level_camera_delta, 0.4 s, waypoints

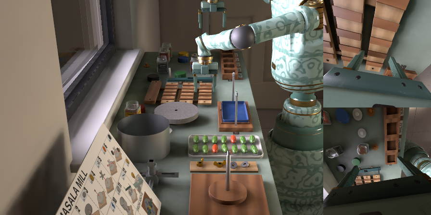R 241 524 2242, 0 100 -1, 100 0 3, 110. L 169 724 1854, -1 99 -14, 99 0 -11, 71. Base. Camera 774, -2 40 92, 100 4 0

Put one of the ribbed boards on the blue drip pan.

R500500500 L500528500500500500500
